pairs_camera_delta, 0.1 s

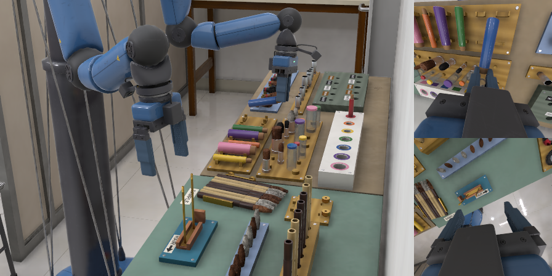R -81 41 1198, 12 94 33, -56 33 -76, 94. L 224 -120 1832, -6 98 20, 42 -16 90, 16. Base. Camera 704, -2 -92 -39

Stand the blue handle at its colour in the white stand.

R: position x=+0 y=+0 z=+0 | L: position x=+9 y=-22 z=-31 rotation rx=-2.8 ry=+6.0 rz=-6.4 grip=-16 | base forward=+0 left=+0 turn_left=+0.0
